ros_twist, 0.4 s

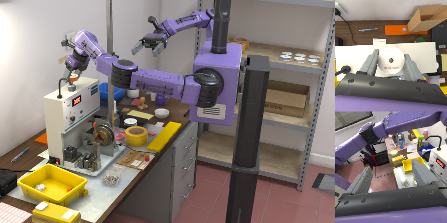R 363 -32 528, 26 92 -30, 95 -30 -10, 94. L 689 -2 391, 46 -19 -87, -39 -92 0, 56. Base. Camera -54 1572 1007, 17 -89 -41, -98 -20 4

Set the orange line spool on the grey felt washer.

right_twist: {linear: {x: 0.000, y: 0.000, z: 0.000}, angular: {x: 0.00, y: 0.00, z: 0.00}}
right_gripper: {position: 0.094}
left_twist: {linear: {x: 0.000, y: -0.001, z: -0.049}, angular: {x: 0.00, y: 0.00, z: 0.00}}
left_gripper: {position: 0.046}
cmd_vel: {linear: {x: 0.000, y: 0.000}, angular: {z: 0.000}}
